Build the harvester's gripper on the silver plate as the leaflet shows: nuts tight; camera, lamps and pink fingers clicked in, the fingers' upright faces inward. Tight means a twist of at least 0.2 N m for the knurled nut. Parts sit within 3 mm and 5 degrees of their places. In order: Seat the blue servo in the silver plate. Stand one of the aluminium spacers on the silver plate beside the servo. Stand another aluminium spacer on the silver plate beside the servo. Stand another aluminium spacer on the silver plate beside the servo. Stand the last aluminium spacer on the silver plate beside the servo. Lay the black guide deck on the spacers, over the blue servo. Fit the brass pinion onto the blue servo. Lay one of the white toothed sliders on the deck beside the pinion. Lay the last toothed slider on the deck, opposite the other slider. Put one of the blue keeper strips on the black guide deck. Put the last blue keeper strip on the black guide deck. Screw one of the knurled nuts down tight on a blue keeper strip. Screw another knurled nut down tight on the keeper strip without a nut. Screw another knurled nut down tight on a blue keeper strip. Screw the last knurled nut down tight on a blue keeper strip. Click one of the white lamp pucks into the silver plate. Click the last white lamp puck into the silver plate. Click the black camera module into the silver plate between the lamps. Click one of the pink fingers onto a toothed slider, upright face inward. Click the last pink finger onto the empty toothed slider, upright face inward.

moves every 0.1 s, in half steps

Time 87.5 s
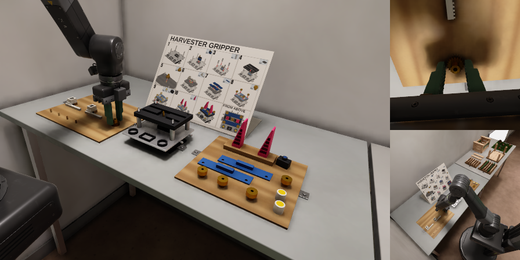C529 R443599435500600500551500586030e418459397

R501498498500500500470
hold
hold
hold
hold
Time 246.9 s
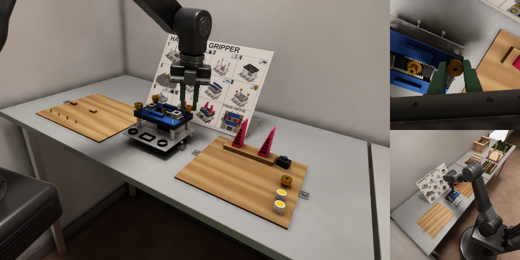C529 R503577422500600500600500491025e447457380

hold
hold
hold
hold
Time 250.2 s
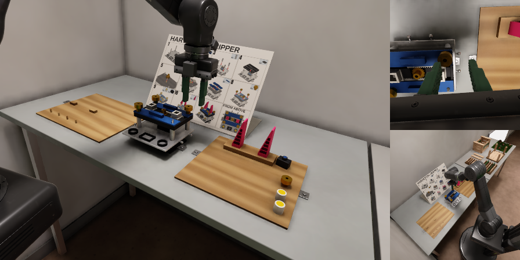C529 R508570418500600500590500457042e447455376

R570496442500460500500
R574508435500456500500
R577516433500454500500
R577520433501454498500
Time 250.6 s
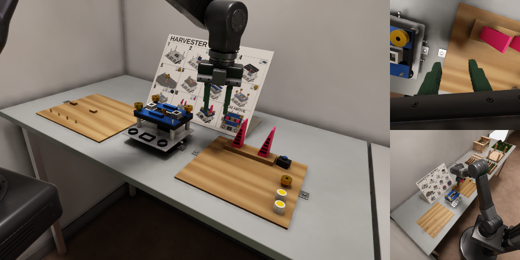C529 R524571405500600500599500487042e457458371

R577522433501452498500
R576526435501452498500
R576530435501452498500
R574532437499452498500
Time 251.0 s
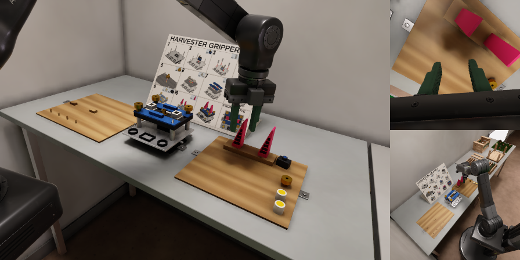C529 R541577391500600501597500523042e469465367

R574534437499452498500
R571536438500454500500
R568538441500456500500
R559536449501462498500
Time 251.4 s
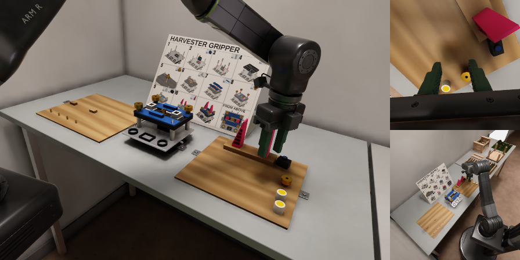C529 R557586378499600501584500554042e481475362

R551534457501468498500
R537530467501478498500
R523526478501490498500
R510514488499496498500
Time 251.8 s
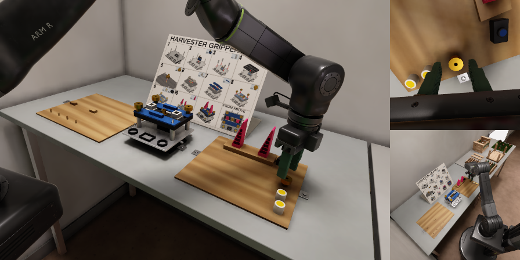C529 R566593370500600501574499568042e488483359

hold
R498498501500500500500
hold
hold
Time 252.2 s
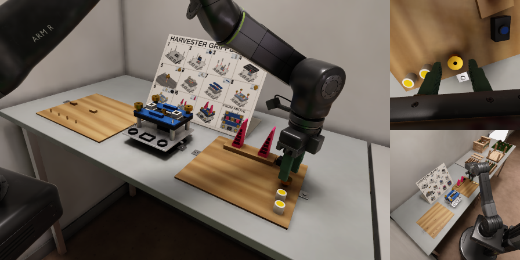C529 R566593370500600501573500568042e489484359

R498508499
R498518499
R498522499
R498518499
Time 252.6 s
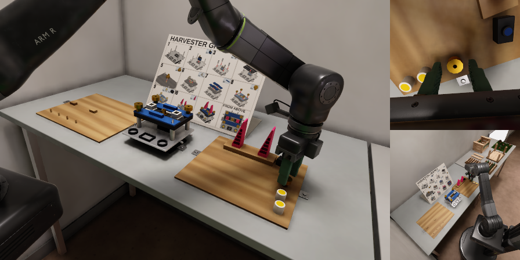C529 R566597370500600501573500568042e490486360

R496512499
R496506499
hold
hold
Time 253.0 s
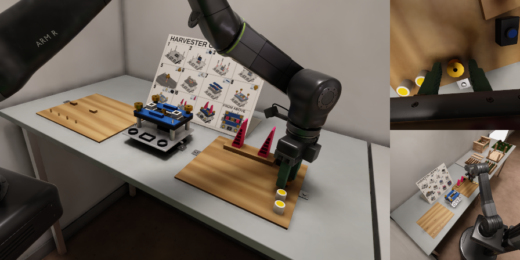C529 R566599370500600501573500568042e490486360

R499498498500500500460
R499498498500500500460
R498498499500500500460
hold
R498498499
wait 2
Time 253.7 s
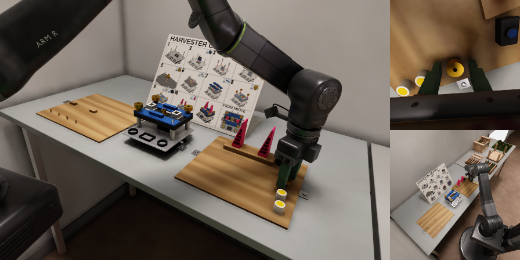C529 R566599370500600500573500568042e491487360

hold
R498498499501500498464
hold
R498498499500500500500
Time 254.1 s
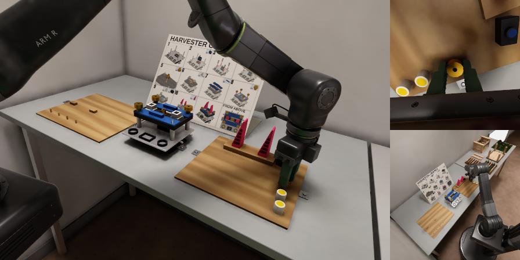C529 R566599370501600501573499568024e490486360

hold
hold
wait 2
R491484502500498500500
R484468505500494500500
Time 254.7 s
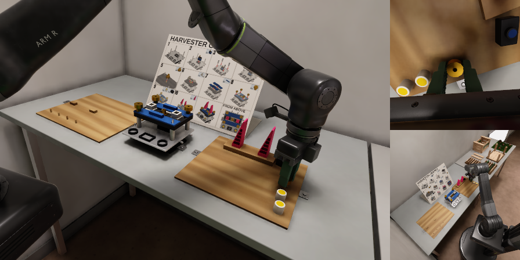C529 R566598370500600500573500569024e490486360

R467462513500486500500
R451464518500476500500
R436464526500466500500
R426464532500458500500
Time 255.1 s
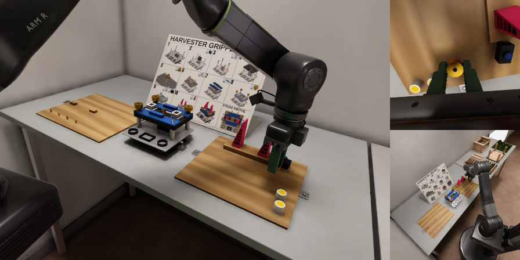C529 R556591375500600500560499580024e483476362

R416464535500454500500
R411464538500450500500
R410464542500448500500
R408468541499448502500
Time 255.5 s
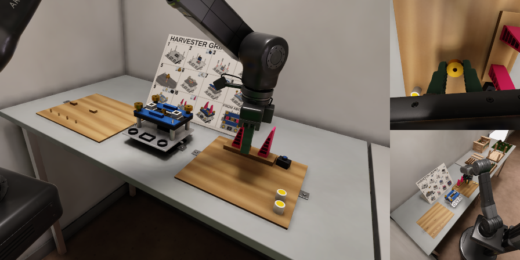C529 R538583383501600500527500596024e469464365

R408470541499448502500
R406470540500446500500
R406470540502446501500
R406472540502448501500
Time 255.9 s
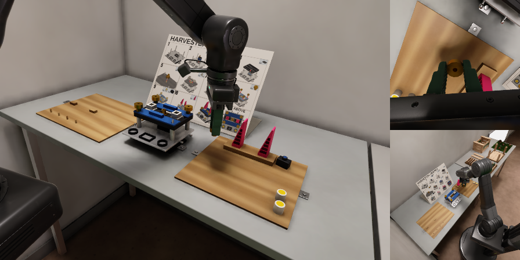C529 R518577392501600500487500599024e455455367

R411476540499452502500
R416480537499456502500
R426486532500462500500
R435490528500468500500
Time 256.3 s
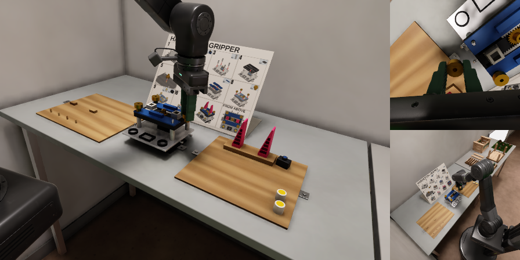C529 R501573400501600500456500590024e443449368

R449498522500478500500
R462506516502488501500
R479506508
hold
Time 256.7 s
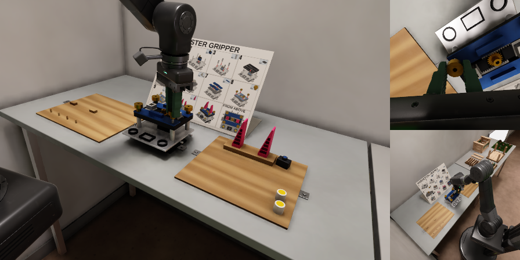C529 R493574404500600501446500584024e439448369

hold
hold
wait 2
R498500499
R498502499498500499500
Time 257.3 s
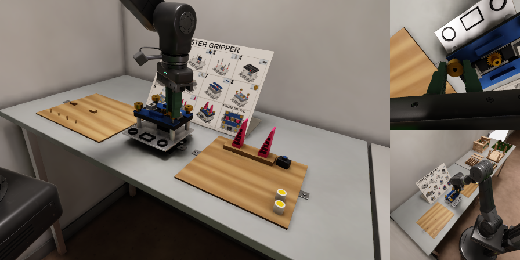C529 R493574404500600501446500584024e439448369

R499506498
R499508498
R498510499
R498508499
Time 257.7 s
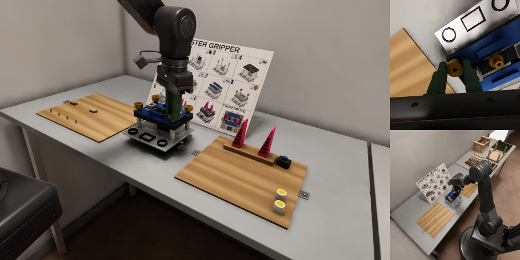C529 R493577404500600500446500584024e440449370

hold
hold
R498500499500544500500
R498500499500592500500
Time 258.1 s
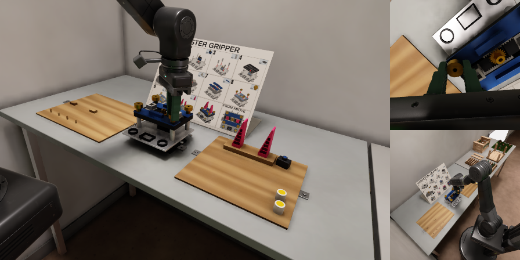C529 R493577404500600500466500594024e440449370

R498500499500610500500
R498500499500612500500
R498500499501612498500
R498500499501612498500
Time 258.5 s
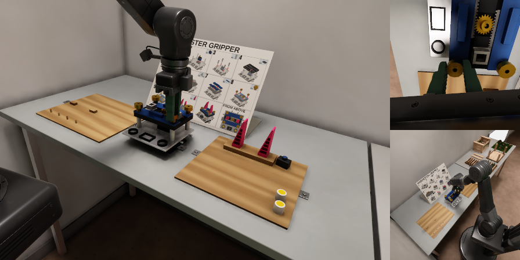C529 R493577404500600500547500588024e440449370

R498500499500610500500
R498500499500610500500
R498500499500612500500
R498500499500612500500
